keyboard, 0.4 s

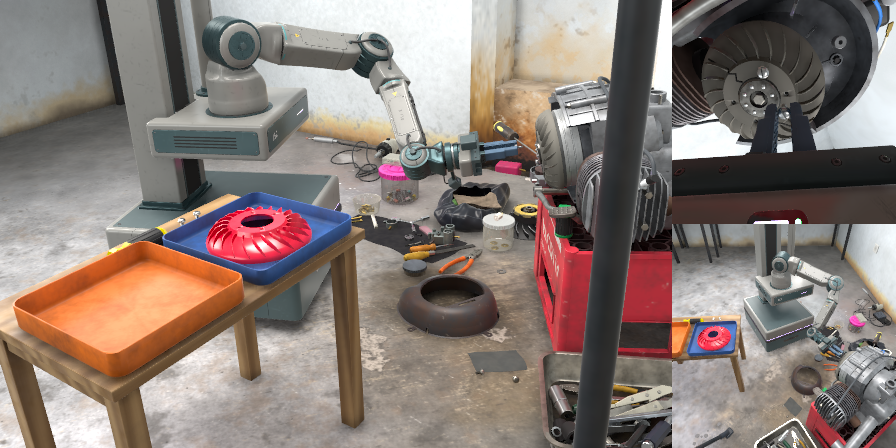R 374 548 1566, 97 -15 -16, 11 -31 95, 12. Base. Camera 952, -2 42 91, 100 6 0

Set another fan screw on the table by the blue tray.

> a92 r3 s26 i32 e10 j8 x3
